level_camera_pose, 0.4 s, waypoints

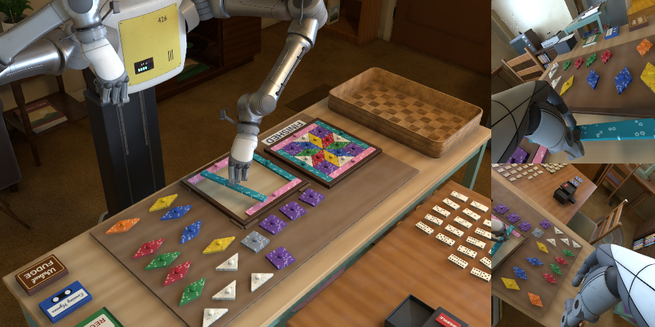R -317 639 1112, -27 93 26, 65 37 -66, 11, tips 17 31 122, 18 70 123, 7 47 80, -10 44 71. L -38 1023 1273, -13 99 -4, 13 6 99, 0, tips 18 -40 123, 19 -62 124, 7 -47 74, -11 -45 65. Base. Camera 1092, 0 60 80, 100 0 0
R421660528473593526565537434011t500500500i500500500m500500500r500500500 L490756568487599496513506599000t500500500i500500500m500500500r500500500 B500500500

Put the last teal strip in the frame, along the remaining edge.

Ri499500500 L477759567486599498532507594000t500497498i501503498
